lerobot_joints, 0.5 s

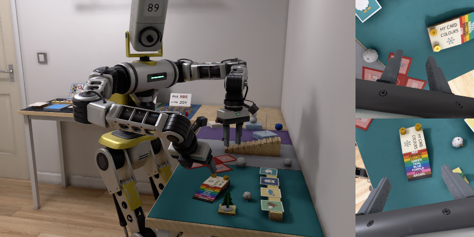R joints 78 52 -84 70 -54 81 -88, 500 -236 126, -12 65 -75, 98 18 0, 86. L joints 95 7 -96 73 96 -86 -136, 484 -13 148, 0 0 -100, -37 -93 0, 40. Torso joints 399. Base. Camera 1053 -1014 512, -62 75 -24, 77 63 0
{"right_j1.pos": 78.0, "right_j2.pos": 51.6, "right_j3.pos": -83.5, "right_j4.pos": 70.0, "right_j5.pos": -54.0, "right_j6.pos": 80.9, "right_j7.pos": -87.5, "right_grip.pos": 78, "left_j1.pos": 94.9, "left_j2.pos": 7.3, "left_j3.pos": -96.1, "left_j4.pos": 73.3, "left_j5.pos": 96.3, "left_j6.pos": -86.2, "left_j7.pos": -136.5, "left_grip.pos": 36, "t1.pos": 398.5, "forward.pos": 0.0, "left.pos": 0.0, "turn_left.pos": 0.0}

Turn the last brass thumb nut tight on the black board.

{"done": true}
